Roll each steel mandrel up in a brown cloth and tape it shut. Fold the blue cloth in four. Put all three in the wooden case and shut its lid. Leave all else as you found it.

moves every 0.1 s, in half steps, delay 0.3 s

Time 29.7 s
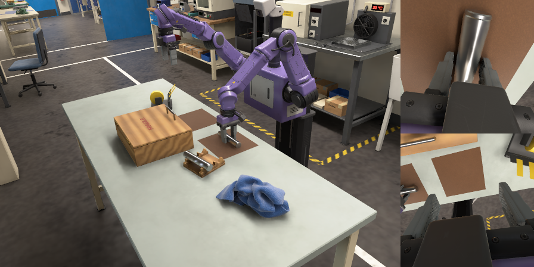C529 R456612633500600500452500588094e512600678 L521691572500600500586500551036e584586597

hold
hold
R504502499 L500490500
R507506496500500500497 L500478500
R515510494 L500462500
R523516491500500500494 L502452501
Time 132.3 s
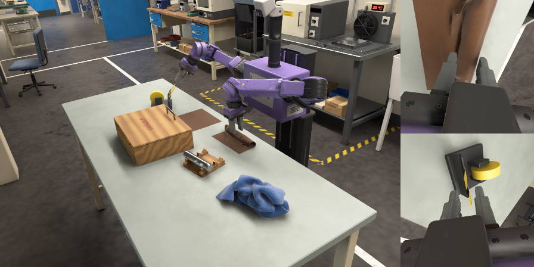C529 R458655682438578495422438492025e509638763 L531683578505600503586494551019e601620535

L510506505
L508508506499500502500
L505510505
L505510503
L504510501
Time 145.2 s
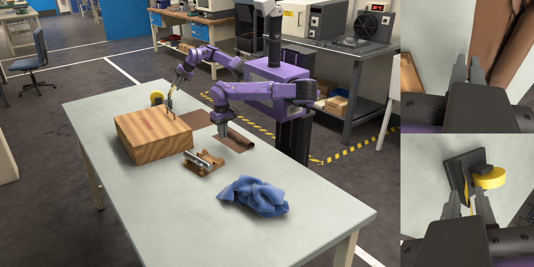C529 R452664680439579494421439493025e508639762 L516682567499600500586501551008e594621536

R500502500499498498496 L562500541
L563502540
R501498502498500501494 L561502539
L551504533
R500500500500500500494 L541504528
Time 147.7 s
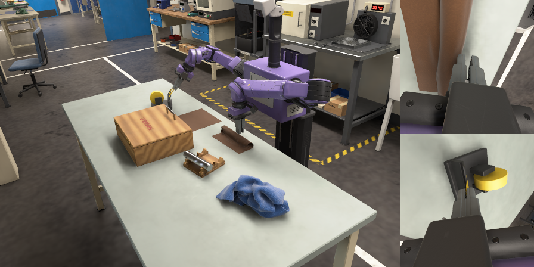C529 R452664680439579494421439492002e508639762 L534685580501600500586499551008e604621534

L490498495
L490500493
L490500493
L490500493
L490502493
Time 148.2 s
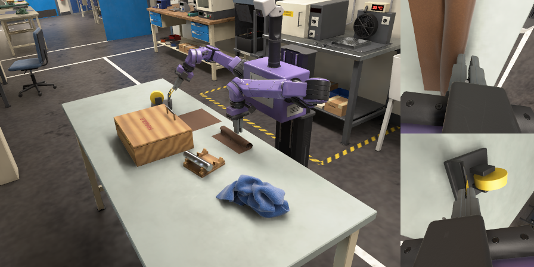C529 R452664680439579494421439492002e508639762 L532685578501600500586499550008e603621534

L490502493
L490502493
L490502493
L490502493
L490504493
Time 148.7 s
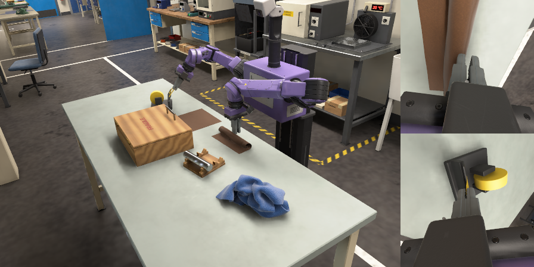C529 R452664680440579494421439492002e508639762 L530684577500600500586500551008e602621534

L490504495
L490504495
L490504495
L490504495
L492504494
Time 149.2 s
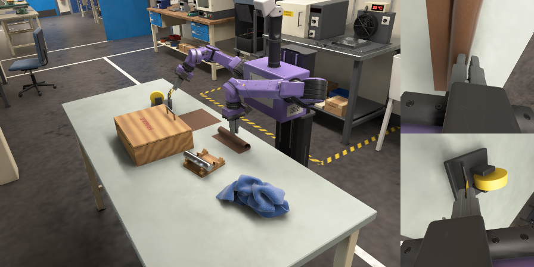C529 R452664680439579494421439492002e508639762 L527684576500600500586500550008e600621535

L492502494
L492502494
L492502494
L492502494
L492502494
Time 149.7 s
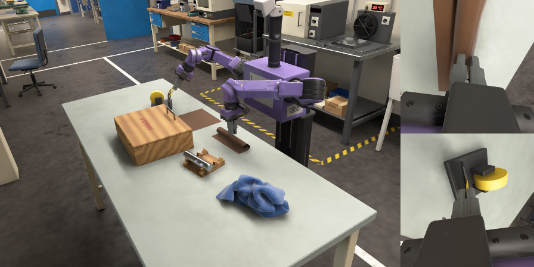C529 R452664680440579494421439492002e508639762 L525684574501600500586500550008e599621535

L490502495
L490502495
L490502495
L493502496
L492502494e495508497
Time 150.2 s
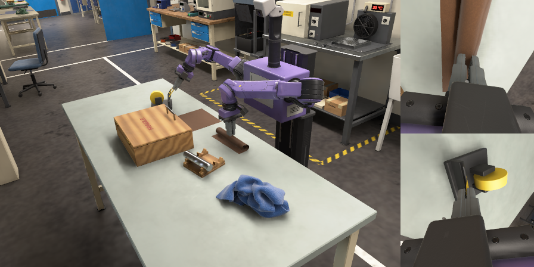C529 R452664680440579494421439492002e508639762 L523684573501600500586499551008e597621535

L492502494
L490502495
L490502495
L490502495
L492502494
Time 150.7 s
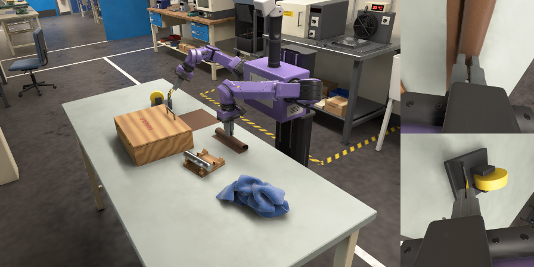C529 R452664680440579494421439492002e508639762 L521684572501600500586499551008e596621535

L492502494
L492502494
L490502495
L492502494
L495502495
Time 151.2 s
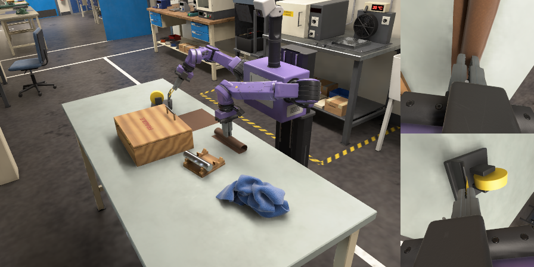C529 R452664680440579494421439492002e508639762 L519684571501600500586499551008e595621536

L497502497
hold
hold
hold
hold
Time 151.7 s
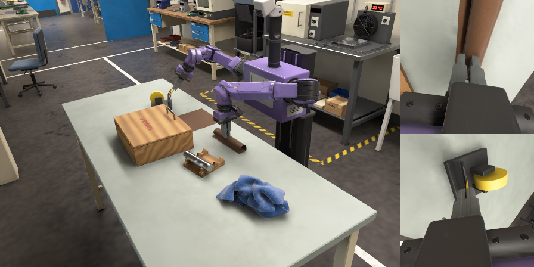C529 R452664680440579494421439492002e508639762 L518684570501600500586499551008e594621536

hold
R502496499
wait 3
L502498499501500502500
L504492499
L508488500499500502500
L515488500
L526492503
R504498499 L532498503
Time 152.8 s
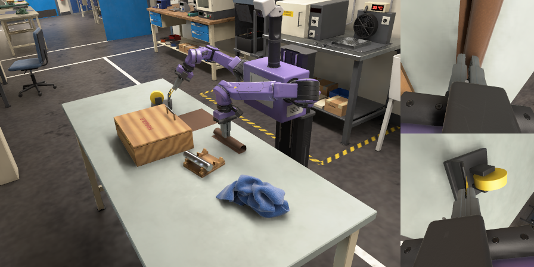C529 R452664680440579494421439492002e508639762 L518684570500600500586500551008e595621536

L530504504
L521510502
L513512501
L506512500
hold
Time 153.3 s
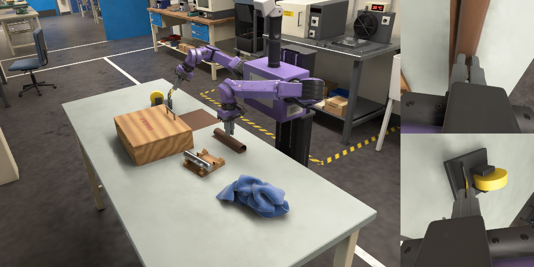C529 R452664680440579494421439492002e508639762 L523683571499600500586501550008e599621535

L502504499
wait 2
L499504498
L499504498501500498500
L497504497
L497504497
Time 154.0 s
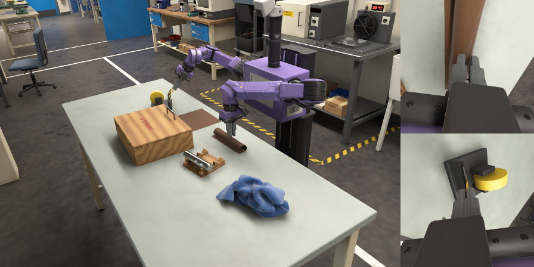C529 R452664680440579494421439492002e508639762 L524684571499600500586501550008e600622534

L495504495
L495504495
L492504494
L491504492
L490504493e491510496
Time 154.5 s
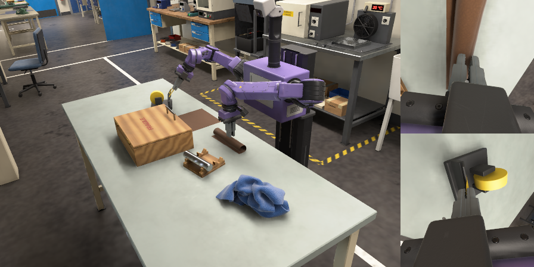C529 R452664680440579494421439492002e508639762 L523684570500600500586500550008e599621535

L489506491e491510496
L487504491
L487504489
L485504490
L485504490
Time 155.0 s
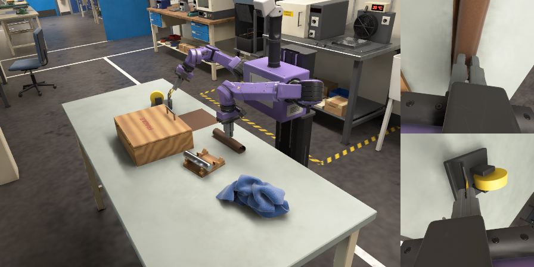C529 R452664680440579494421439492002e508639762 L521684569500600500586500550008e597622535

L484504488
L484504488
L484506488
L485506490
L485506490
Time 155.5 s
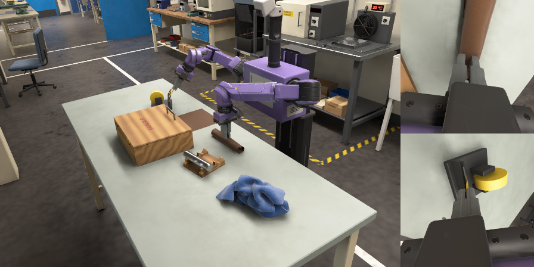C529 R452665680440579494421439492002e508639762 L517684567500600500586500550008e594622535

L487506491
L487506491
L490506493
L490508493
L492508494
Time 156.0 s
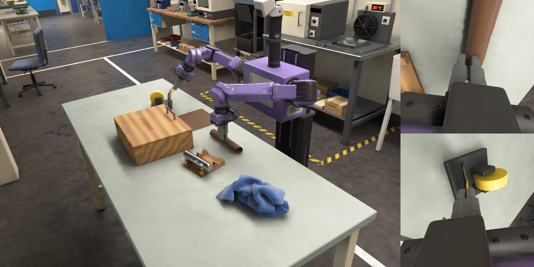C529 R452665680440579494421439492002e508639762 L514684565500600500586500550008e592622536

L492508494
L495508495
L495508497
L497508497
hold
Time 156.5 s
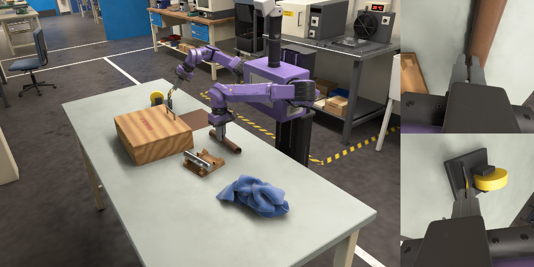C529 R452665680440579494421439492002e508639762 L512684563500600500586499550008e591622536

hold
hold
hold
R501494498501500498500
R499494498500502494500 L502508499
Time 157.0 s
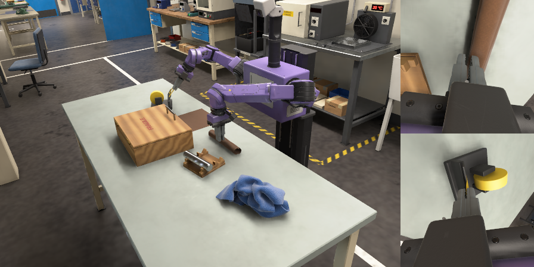C529 R452665680440579494421439492002e508639762 L511684563500600500586500550008e590622536

R495492497502502491500
R493492498501500489500
R491492498502500487500
R493492498502500485500
R493492498502500485500
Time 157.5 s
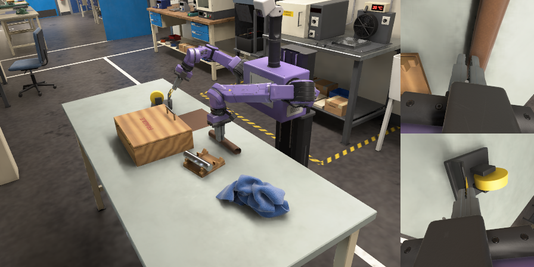C529 R451664680443582495418443493002e507637761 L511684563500600500586500550008e590622536

R491492498500500485500
R491492498501500487500
R491494498501500487500
R491492498502500487500
R491492498502500487500
